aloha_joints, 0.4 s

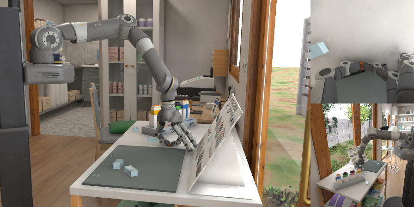R joints -10 75 -48 99 69 49 -39, 552 -258 12, 5 -7 -100, 58 -81 9, 5, tips 0 -18 157, 30 110 168, 0 11 160, -30 106 171. Torso joints 892. Base. Camera -69 -1455 438, 41 90 -17, 91 -41 1
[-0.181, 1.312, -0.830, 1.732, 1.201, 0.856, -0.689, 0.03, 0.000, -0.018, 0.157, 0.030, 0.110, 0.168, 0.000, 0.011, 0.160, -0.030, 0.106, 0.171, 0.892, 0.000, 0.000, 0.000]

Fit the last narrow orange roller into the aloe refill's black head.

[-0.207, 1.264, -0.873, 1.766, 1.151, 0.897, -0.684, 0.00, 0.000, -0.015, 0.156, 0.030, 0.105, 0.171, 0.000, 0.006, 0.158, -0.030, 0.104, 0.172, 0.893, 0.000, 0.000, 0.000]
